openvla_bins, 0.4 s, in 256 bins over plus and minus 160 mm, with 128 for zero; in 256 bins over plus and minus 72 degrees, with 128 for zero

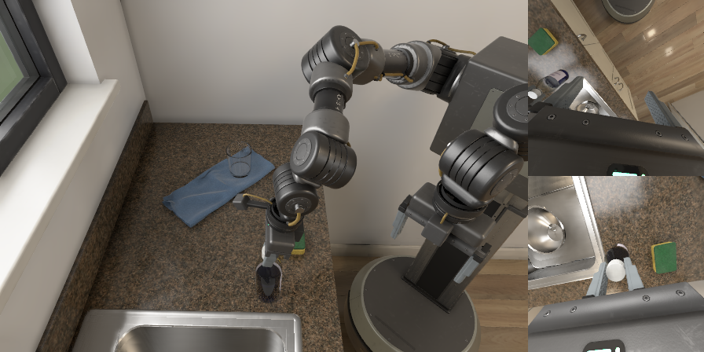R 9 165 780, -21 68 70, 2 -71 70, 29. L 282 131 632, -1 70 72, 69 52 -50, 110. Camera 850, 1 -70 -72

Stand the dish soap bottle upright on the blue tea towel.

128 113 113 128 128 128 49 128 128 128 128 128 128 255
